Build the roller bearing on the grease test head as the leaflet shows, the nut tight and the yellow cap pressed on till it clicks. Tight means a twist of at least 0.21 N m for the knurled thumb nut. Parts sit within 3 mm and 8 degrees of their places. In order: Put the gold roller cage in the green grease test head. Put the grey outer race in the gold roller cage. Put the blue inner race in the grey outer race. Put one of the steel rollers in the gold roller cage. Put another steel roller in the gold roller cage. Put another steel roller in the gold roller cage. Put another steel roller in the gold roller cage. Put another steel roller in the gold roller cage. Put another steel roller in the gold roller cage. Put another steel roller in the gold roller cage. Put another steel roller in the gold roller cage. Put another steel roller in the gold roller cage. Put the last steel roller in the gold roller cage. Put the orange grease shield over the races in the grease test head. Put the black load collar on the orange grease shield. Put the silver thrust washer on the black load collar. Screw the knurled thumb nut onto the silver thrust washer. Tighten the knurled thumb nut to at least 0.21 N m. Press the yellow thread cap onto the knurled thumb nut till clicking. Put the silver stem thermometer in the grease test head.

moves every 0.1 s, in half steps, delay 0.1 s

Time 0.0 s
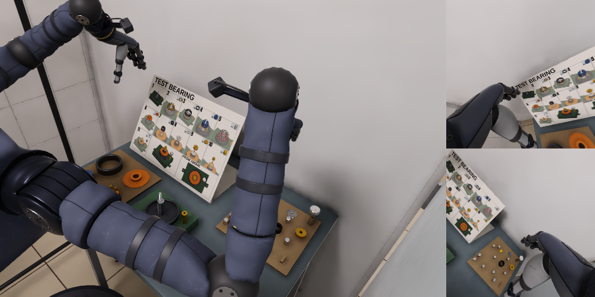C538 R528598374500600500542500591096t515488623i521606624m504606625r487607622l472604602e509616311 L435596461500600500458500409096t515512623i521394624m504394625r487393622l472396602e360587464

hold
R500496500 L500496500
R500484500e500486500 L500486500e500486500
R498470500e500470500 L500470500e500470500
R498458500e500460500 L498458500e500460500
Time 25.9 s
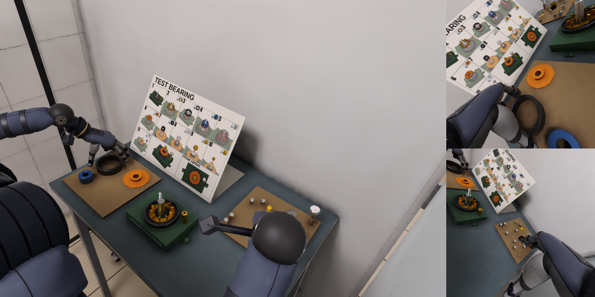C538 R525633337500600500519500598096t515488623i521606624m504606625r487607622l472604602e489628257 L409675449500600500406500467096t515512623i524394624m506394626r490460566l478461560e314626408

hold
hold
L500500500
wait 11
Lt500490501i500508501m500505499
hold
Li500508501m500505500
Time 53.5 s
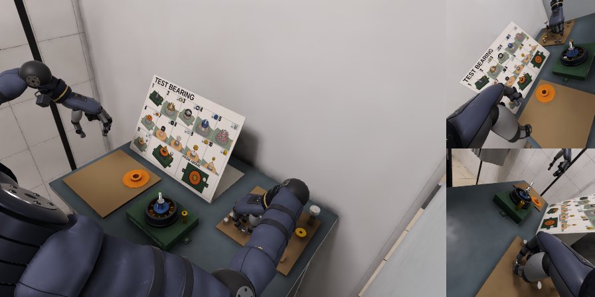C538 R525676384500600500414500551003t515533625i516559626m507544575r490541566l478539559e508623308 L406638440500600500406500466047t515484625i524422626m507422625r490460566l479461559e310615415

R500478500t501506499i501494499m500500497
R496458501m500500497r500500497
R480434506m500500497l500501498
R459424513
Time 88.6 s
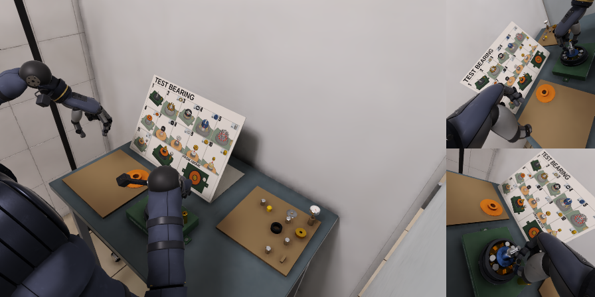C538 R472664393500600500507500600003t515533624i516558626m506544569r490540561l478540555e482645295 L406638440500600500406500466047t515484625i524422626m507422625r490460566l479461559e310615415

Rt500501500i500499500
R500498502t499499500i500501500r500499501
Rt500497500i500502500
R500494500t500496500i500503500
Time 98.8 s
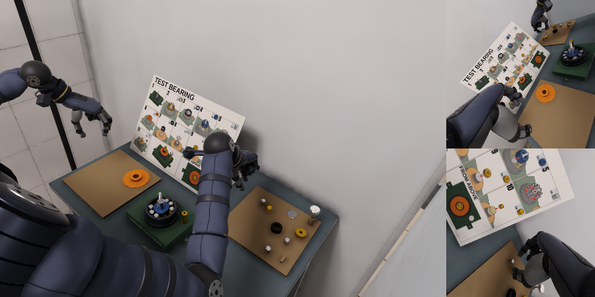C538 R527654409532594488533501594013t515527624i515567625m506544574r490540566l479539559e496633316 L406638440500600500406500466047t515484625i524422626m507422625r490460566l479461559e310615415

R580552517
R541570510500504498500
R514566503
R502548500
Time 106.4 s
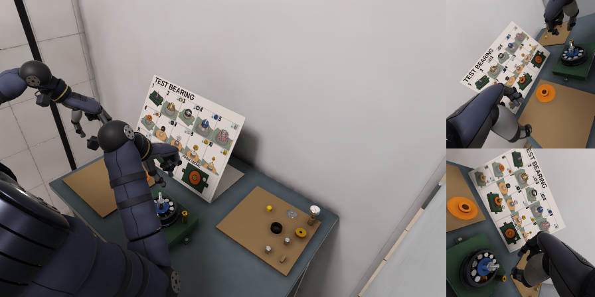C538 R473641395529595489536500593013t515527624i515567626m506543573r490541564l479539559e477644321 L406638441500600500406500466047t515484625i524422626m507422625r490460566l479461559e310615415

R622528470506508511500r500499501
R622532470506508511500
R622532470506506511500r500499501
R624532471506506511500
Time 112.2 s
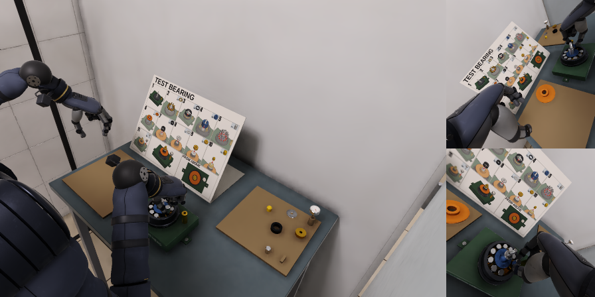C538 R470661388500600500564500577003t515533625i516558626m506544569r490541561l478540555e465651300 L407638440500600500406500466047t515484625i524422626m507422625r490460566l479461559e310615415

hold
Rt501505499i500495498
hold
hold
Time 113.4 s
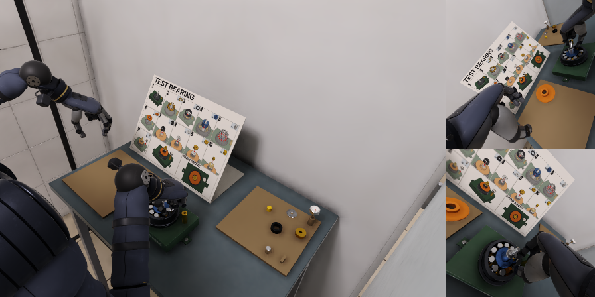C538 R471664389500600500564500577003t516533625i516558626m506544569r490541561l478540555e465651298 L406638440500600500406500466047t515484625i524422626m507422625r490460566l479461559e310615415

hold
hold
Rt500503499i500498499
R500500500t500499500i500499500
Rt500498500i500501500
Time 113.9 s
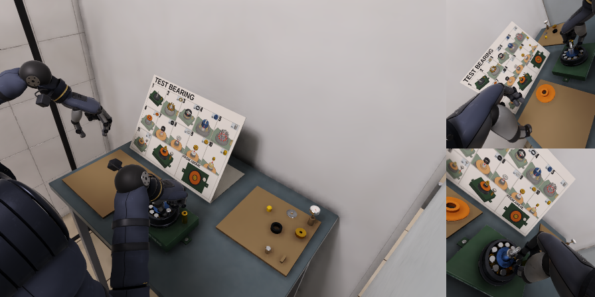C538 R471664389500600500564500577003t515533625i516558626m506544569r490541561l478540555e465651298 L406638440500600500406500466047t515484625i524422626m507422625r490460566l479461559e310615415

R502494500t500497500i500503500
R502478498t500496500i499504500
R509464498t500494500i499508500m500500501r500500501l500500501
R543470488500502500500t500497500i499506500m500500502r500500502l500499502
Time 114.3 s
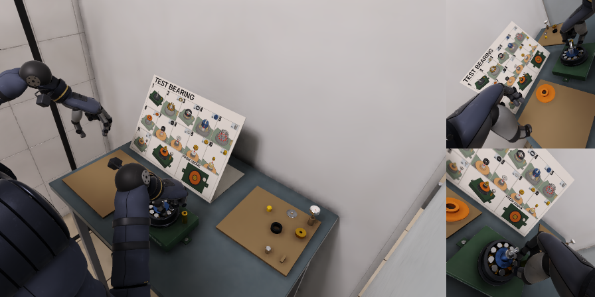C538 R471662389500600500564500577007t515530625i516560626m506544569r490541561l478540555e465651299 L406638440500600500406500466047t515484625i524422626m507422625r490460566l479461559e310615415

R582484477500504500500m500499503l501499503
R606496469500504500500m500499503r500500502
R617504465500504500500m500500502r500500502
R621506464500504500500m500500502l500500501
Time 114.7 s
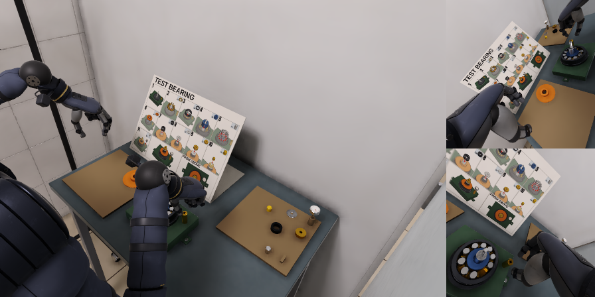C538 R486658384500600500566500575013t515527625i515566626m506543572r490541563l479539558e472649295 L406638440500600500406500466047t515484625i524422626m507422625r490460566l479461559e310615415

R619506466500506500500m500501502r500500502l500500501e551474457
R619506466500506498500e548472462
R619506466500504498500r500499501
R619506466500504500500
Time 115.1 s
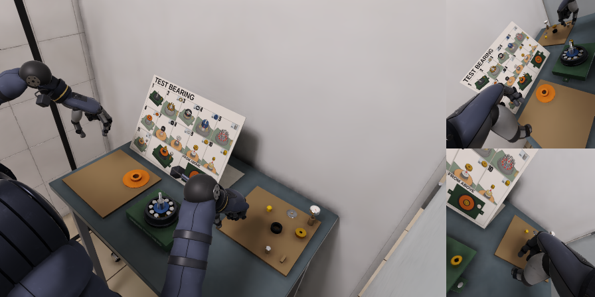C538 R513660377500600500569500573013t515527625i515566626m506543574r490541565l479539559e483643286 L406638440500600500406500466047t515484625i524422626m507422625r490460566l479461559e310615415

R614510467500506500500
R591526472
R563542481500502498500
R530546491
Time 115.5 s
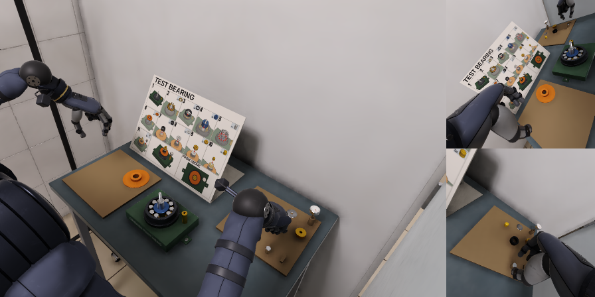C538 R537663370499600500571501571013t515527625i515566626m506544574r491540566l479539559e490638282 L406638440500600500406500466047t515484625i524422626m507422625r490460566l479461559e310615415

R507540497
R498524500
hold
hold
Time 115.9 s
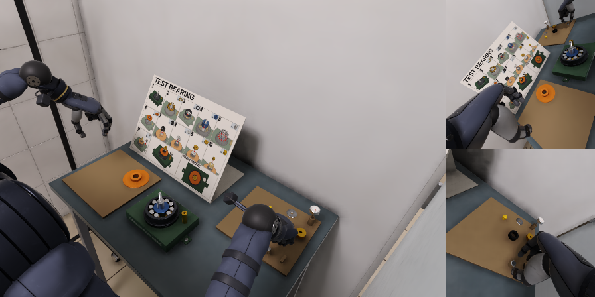C538 R541671369500600500571500570013t515527625i515566626m506544574r491540566l479539559e489639281 L406638440500600500406500466047t515484625i524422626m507422625r490460566l479461559e310615415

hold
hold
R500510500
R500522500
R500526500
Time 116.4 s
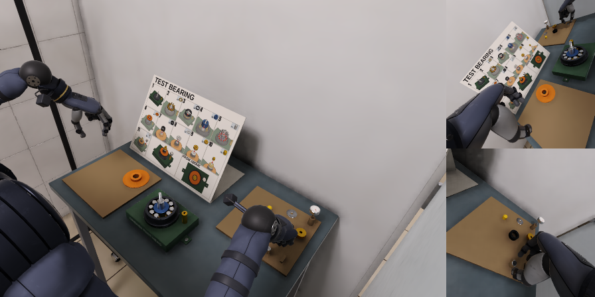C538 R541673369500600500571500570013t515527625i515566626m506544574r491540566l479539559e489639281 L406638440500600500406500466047t515484625i524422626m507422625r490460566l479461559e310615415

R500522500
R498514500
hold
R500500500
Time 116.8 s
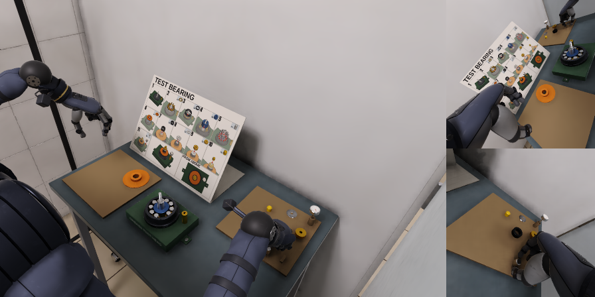C538 R541677369500600500571500570013t515527625i515566626m506544574r491540566l479539559e487640281 L406638440500600500406500466047t515484625i524422626m507422625r490460566l479461559e310615415

hold
Rt500506500i501495500
Ri501494500
Rt500506500i501494500
Rt500506500i501494500
Rt499506500i500494500
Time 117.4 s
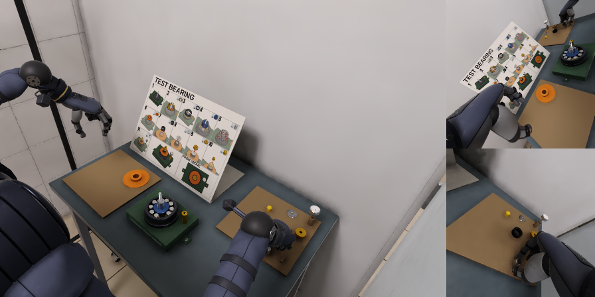C538 R541677369500600500571500570005t515532625i516561626m506544574r491540566l479539559e487640281 L406638440500600500406500466047t515484625i524422626m507422625r490460566l479461559e310615415

Rt500502499i500497499
Rt500505498i500495498m500500499r500500499l500500499
Rt501505498m500500497r500500498l500500498
Rt501508498i501494498r500500497l500500497
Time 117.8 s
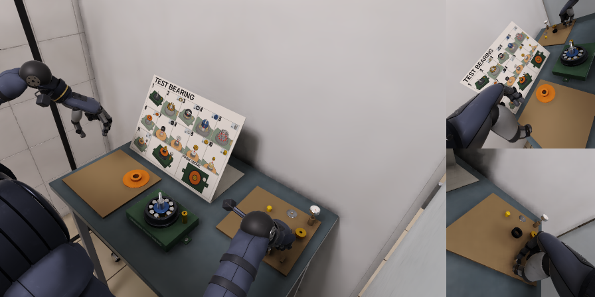C538 R541677369500600500571500570003t515533625i516559626m506544574r491540566l479539559e487640281 L406638440500600500406500466047t515484625i524422626m507422625r490460566l479461559e310615415

R500498500m500500497
R500494500m500500497r500501498l500501498
R498476500
R491460502
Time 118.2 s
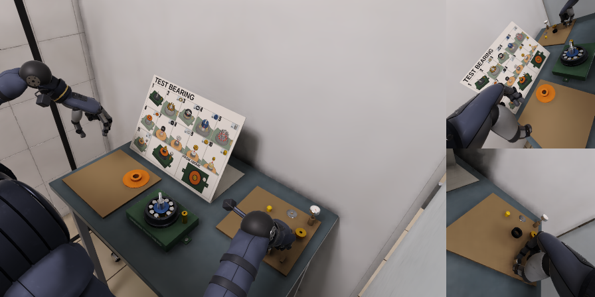C538 R541676369500600500571500570002t515534625i516559626m507544571r491540563l479539556e487640281 L406638440500600500406500466047t515484625i524422626m507422625r490460566l479461559e310615415

R460450509500504500500t500506499i501493499m500500499r499501498
R423450518500506500500
R396462525500506500500
R383472529500508500500
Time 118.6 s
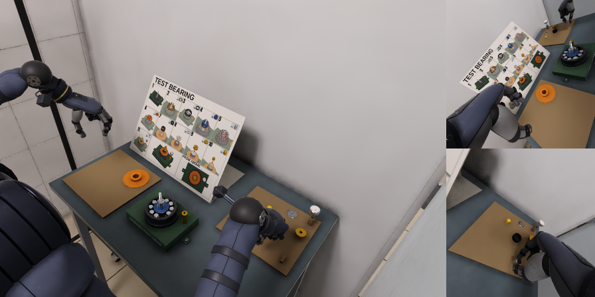C538 R532666371500600500573500569002t515534625i516559626m507544569r490541561l478540556e486641282 L407638440500600500406500466047t515484625i524422626m507422625r490460566l479461559e310615415

R376478529500510502500
R376480529500510502500
R378480530498508500500
R376480529498508500500
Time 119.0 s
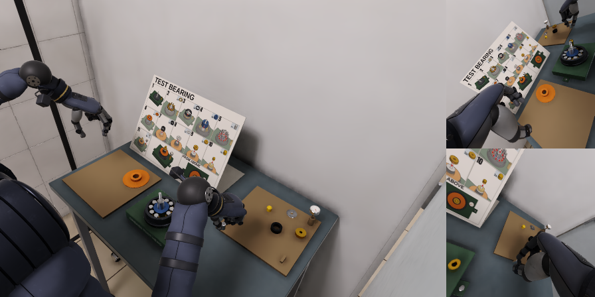C538 R506661377500600501577499563002t515534625i516559626m507544569r490541561l478540555e476647289 L406638440500600500406500466047t515484625i524422626m507422625r490460566l479461559e310615415

R376480529500508502500
R381482528500508502500
R393490526500508500500
R410500522500506500500e457506535
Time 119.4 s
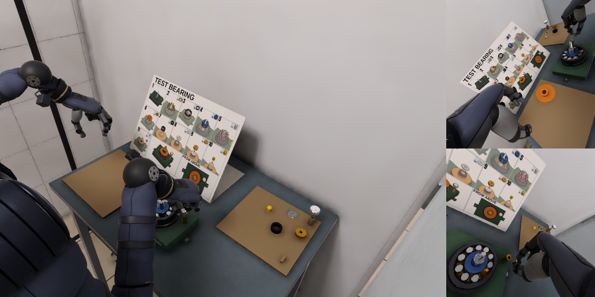C538 R479656383500600500581500558002t515534625i516559626m507544569r490541561l478540555e463652301 L406638440500600500406500466047t515484625i524422626m507422625r490460566l479461559e310615415

R449518511
R485532503
R500524498
R502508498500500502500
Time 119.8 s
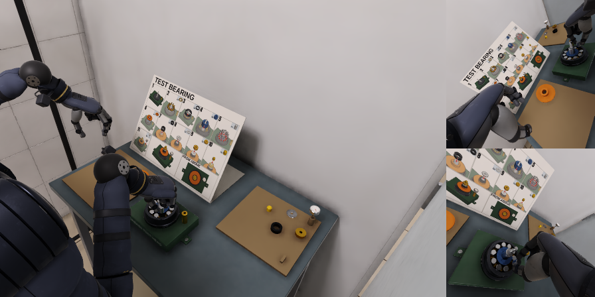C538 R466660386501600500583499556002t515534625i516559626m507544569r490541561l478540555e456653304 L406638440500600500406500466047t515484625i524422626m507422625r490460566l479461559e310615415

hold
hold
hold
hold
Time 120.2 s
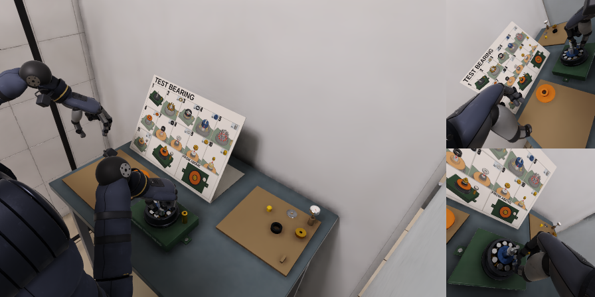C538 R466661386500600500583500556002t515534625i516559626m507544569r490541561l478540555e456653303 L406638440500600500406500466047t515484625i524422626m507422625r490460566l479461559e310615415

R502508500
R502516500
R500518500
R500516500
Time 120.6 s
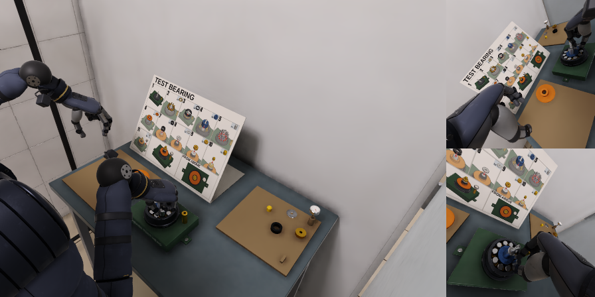C538 R467662386500600500583500556002t515534625i516559626m507544569r490541561l478540555e456653302 L406638440500600500406500466047t515484625i524422626m507422625r490460566l479461559e310615415

R500510500
hold
hold
Rt501505498i500495498 L517514497500502500500t500499500i500501500
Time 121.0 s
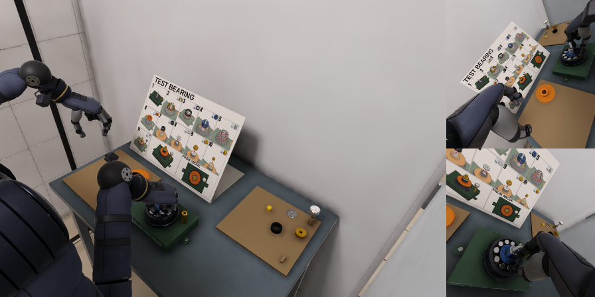C538 R466664386500600500583500556002t515534625i516559626m507544569r490541561l478540555e456653301 L406638440500600500406500466047t515484625i524422626m507422625r490460566l479461559e310615415

R500502498t500502500i500498500 L536528495500504500500t500495500i500503500m500502500
R500500498t500499500i500501500 L559546491500506500500t500498500i500502500
R500496500t500497500i500502500 L578564488500506500500t500495500i500502500m500502500
R502480500t500496500i500503500 L590574485500508500500t500501500i499500500
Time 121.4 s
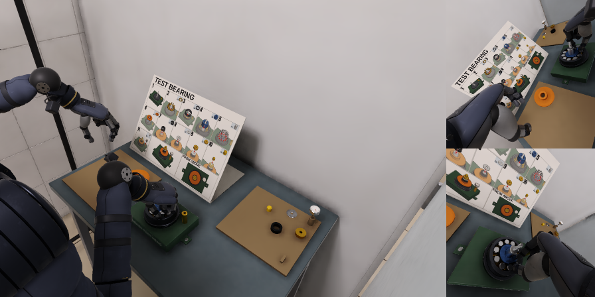C538 R466664386500600500583500556003t515534625i515560627m507544569r490541561l478540555e456653301 L414644439500600500405500468043t515481625i524424626m507423625r490460566l479461559e317620415

R507462497t500495500i500504500 L593578483500508500500
R526448491500492500500t500494499i499507499m500500502r500500502l500500502 L574580488502506498500
R552440481500484500500t500496499i499505499m500499503r500499503 L549580491502504498500
R581452471500474500500m500499504r500498503 L523566494i501500500
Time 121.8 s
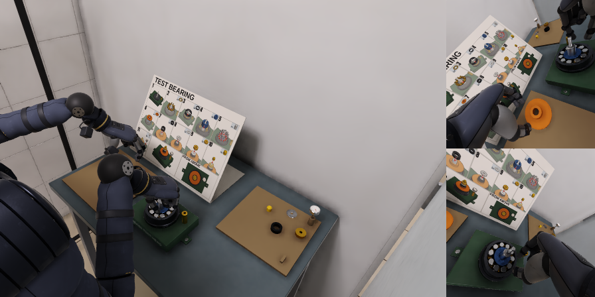C538 R469657385500600500582500558010t514529625i515564626m507544569r490541561l478540556e458653304 L432662436500600499404499474043t515482625i523425626m507424625r490460566l479461559e333629413

R600466464500466500500t501500500i500501500r500499503l500500502e585478451 L507546497
R609472460500464500500m500500502 L500522500
R611474460500462500500i500499500r500500502 L498506500
R609474462500462500500m500501501l501499501
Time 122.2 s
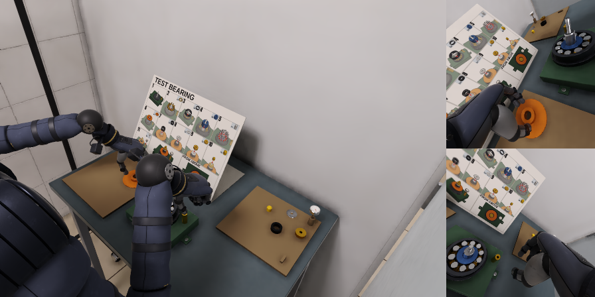C538 R490648378500600500566500575013t515527624i515567626m507543573r490540565l478540558e475648296 L436672435500600500403500474043t515482625i524425626m507424625r490460566l479461559e336632410

R609474462500464500500
R609474462500464500500
R607474461500464500500
R601476462502466500500e546460474
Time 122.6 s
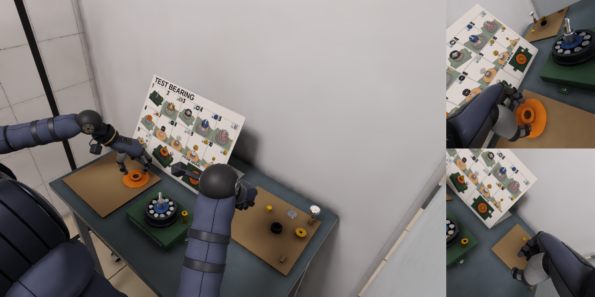C538 R515642369500600499542500591013t515527624i515566626m507544574r490540566l479539559e490639284 L435672436500600500403500474043t515482625i524425626m507424625r490460566l479461559e335632410

R590480468502468500500e537466487
R563490477500478500500
R537500487500488500500
R515504495500494500500
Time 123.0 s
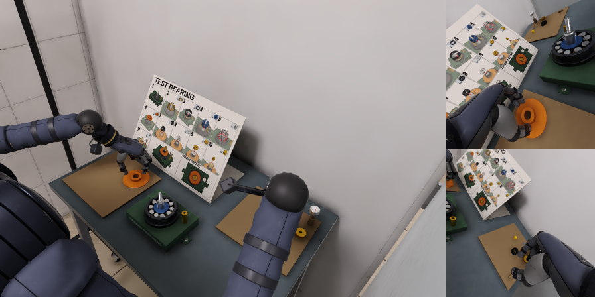C538 R534638363500600500520500598013t515527624i515566626m507544574r490540566l479539559e499631280 L435672435500600500403500474043t515482625i524425626m507424625r490460566l479461559e335632410

R504502499 L500500500
hold
hold
L500510500
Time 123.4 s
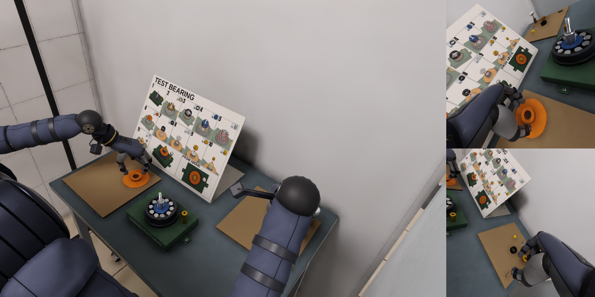C538 R536639362500600500517500598013t515527624i515566626m507544574r490540566l479539559e500630279 L435672435500600500403500474043t515482625i524425626m507424625r490460566l479461559e335632410

R498500500 L500522500500502500500
L500526500
L500522500
L498514500
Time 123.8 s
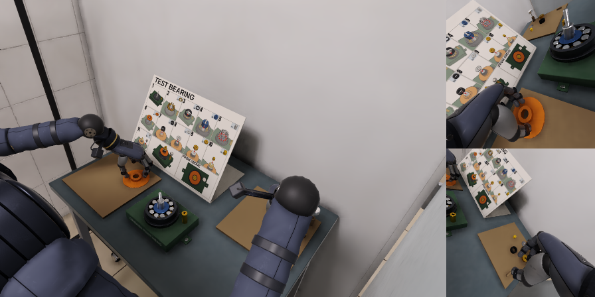C538 R536639362500600500517500598013t515527624i515566626m507544574r490540566l479539559e499630279 L435677436500600500403500475043t515482625i524425626m507424625r490460566l479461559e336633409

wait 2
L500502500
Lt501495500i500505500m500504500
Lm500505500
Li500506500m500505500
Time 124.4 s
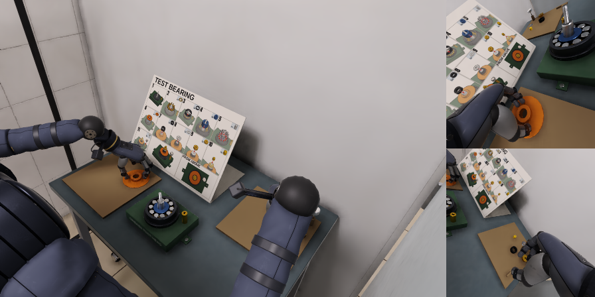C538 R536639362500600500517500598013t515527624i515566626m507544574r490540566l479539559e499630279 L435677436500600500403500475042t515482625i524425626m507425625r490460566l479461559e336633409

Lt500494500i500506500m500505500
Li500501500m500505500
Lt500498500m500502500
Lt500494498i499504499m500502499
Lt501488497i499507498m500504498r500500497l500499498
Lt501484496i499509498m499506497l501500497
L500498500l501499497
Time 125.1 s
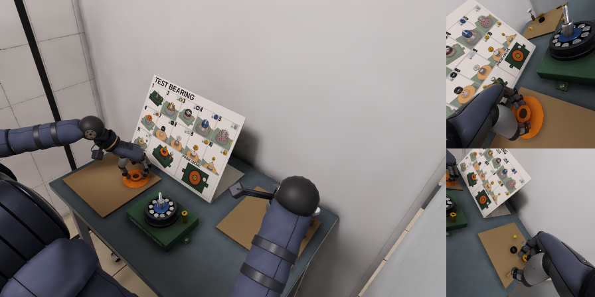C538 R536639362500600500517500598013t515527624i515566626m507544574r490540566l479539559e499630279 L435678436500600500403500475032t515477624i524431625m507431625r490460564l479461558e336633409

L500480500m500506498r500500497l501499497
L500456498r500500497
L505432493l500500498
L514414482r500500497l500500498
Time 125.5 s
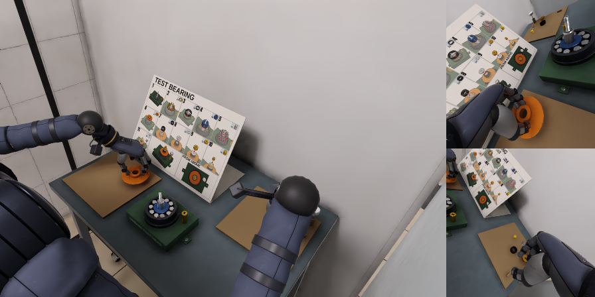C538 R536639362500600500517500598013t515527624i515566626m507544574r490540566l479539559e499630279 L436671435500600500403500475031t515477624i524431625m506431625r490460561l479460555e335632410

L526410462
L539418444r500499497l500499498
L553432425
L562444410
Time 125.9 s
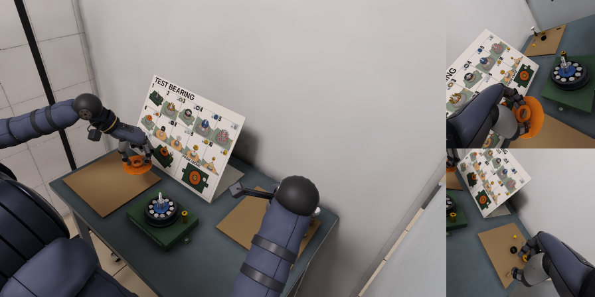C538 R536639362500600500518500598013t515527624i515566626m507544574r490540566l479539559e499630279 L442652426500600500403500475031t515477624i524431625m507431625r490459558l479459553e342630413

L567452403t502486497r499499499l500499499
L570458401
L568468401
L562484410r500499499l500500499
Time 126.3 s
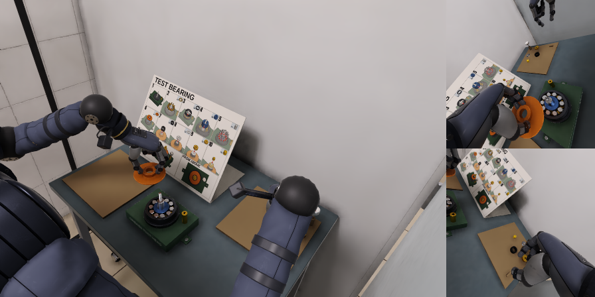C538 R536639362500600500518500598013t515527624i515566626m507544574r490540566l479539559e499630279 L458642404500600500403500475031t515477624i524431625m507431625r490458557l478458552e361630411

L539528442
L515564476
L501566496
L498548502
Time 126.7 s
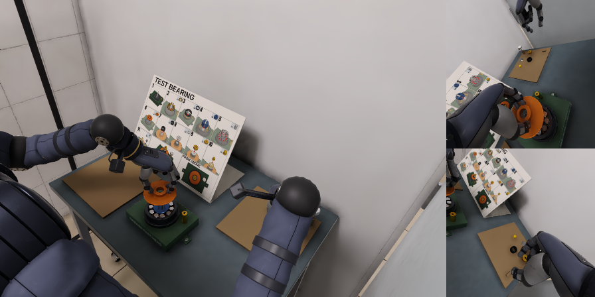C538 R536639362500600500517500598013t515527624i515566626m507544574r490540566l479539559e499630279 L465650393499600500403499475031t515477624i524431625m507431625r490458556l478458551e370633405

L498526500
hold
hold
hold
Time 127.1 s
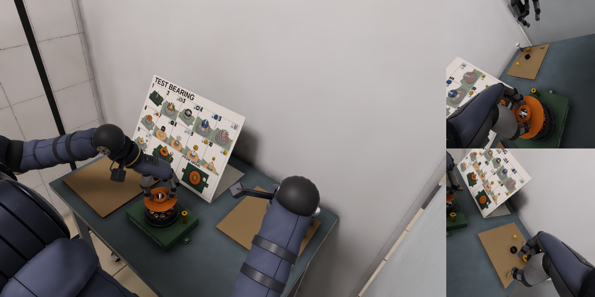C538 R536639362500600500517500598013t515527624i515566626m507544574r490540566l479539559e499630279 L465655393500600500403500475031t515477624i524431625m507431625r490458556l478458551e368635403

hold
hold
L500506502
L500514502
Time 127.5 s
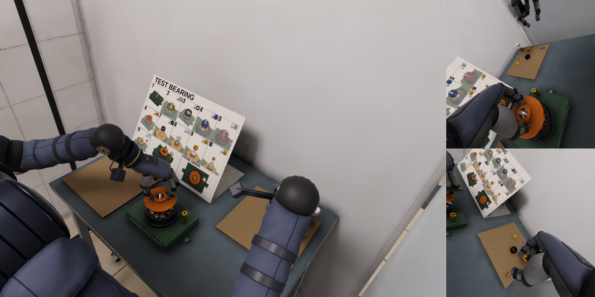C538 R536639362500600500517500598013t515527624i515566626m507544574r490540566l479539559e499630279 L465655393500600500403500475031t515477624i524431625m507431625r490458556l478458551e368635403

L498524500
L498530500
L500528502
L500522500
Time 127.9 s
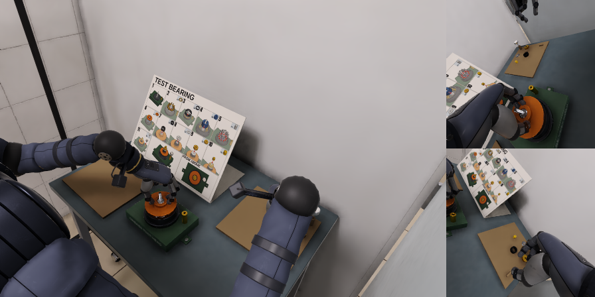C538 R536639362500600500517500598013t515527624i515566626m507544574r490540566l479539559e499630279 L465661393500600500403500475031t515477624i524431625m507431625r490458556l478458551e366637402

L500512500
hold
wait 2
Rt500496501i500506501m499500505
Rt499484502i500519502m498505523
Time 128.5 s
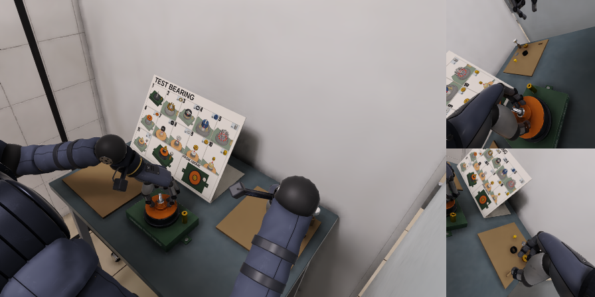C538 R536639362500600500518500598013t515527624i515566626m507544574r490540566l479539559e499630279 L465663394500600500403500475031t515477624i524431625m507431625r490458556l478458551e365637401

Rt500472501i505530500m498526543
Rt500468498i505530498m500548544
Rt500474497i505519498m502557529
Rt500485497i504511498m501536511
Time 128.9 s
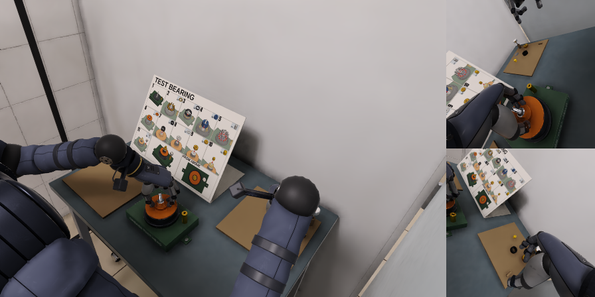C538 R536639362500600500517500598062t515503626i519594627m505565616r490540566l479539559e499630279 L465663394500600500403500475031t515477624i524431625m507431625r490458556l478458551e365637401

Ri504505499m501521501
hold
hold
R508512514500502500500t500502501i500497501m500499500 L500498500t501488498m499505499
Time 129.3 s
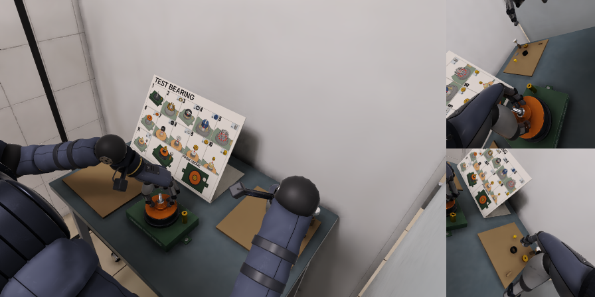C538 R536639362500600500517500598096t515488623i524605625m506605626r490540566l479539559e499630279 L465663394500600500403500475031t515477624i524431625m507431625r490458556l478458551e365637401

R516528532t500511502i500489501m500489500 Lt500495499i499503499m500502499
R528546554500506500500t500512502i500488501m500488500 L500496500t500501500i500499500m500499500
R537562572500508498500t500514501m500489500 L500492500t500502500i500498500m501498500
R543572584500508498500i500492499m500489500 L500478502t500503500i500497500m500497500e506490511
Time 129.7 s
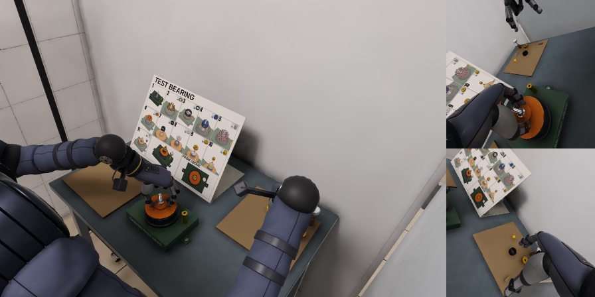C538 R540645369499600500520500598086t515495624i524594626m506597626r490540566l479539559e500631285 L465662393500600500403500475033t515478624i524430625m506431625r490458556l478458551e365637402

R543576584500508500500i500491500m500489500 L498460502t500504500i500496500m500496500
R536580568500508498500t500503498i500491499m500489499 L493438507t500503500i500495500m500496500r500501502l500501501
R524580545t500508500i500489500m500488500 L484420511m500497500r500501504l500501504
R510564522t500510500i500495500m500495500 L467418526500498500500m500498500l500501503
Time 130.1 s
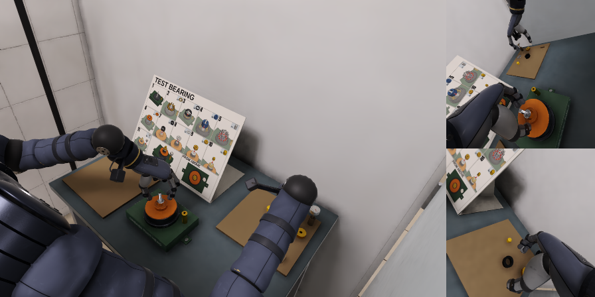C538 R549662386499600499525501597065t515504625i524584626m506585625r490540566l479539559e500632300 L464654394500600500403500475041t515482624i524426625m507427625r490458556l478459551e367635405

R503544507502502498500t500511500i500495500m500495500 L447428541r500501507l501501506
R500524500t500500499 L428448558500498500500r500501505l501500503
Rt501508499i500492499m500492499r500501498l500500499 L414468569500496500500r500501505l500500503
Rt500503500i500498500m500498500r500501500l500500501 L406480576500494502500l500500502
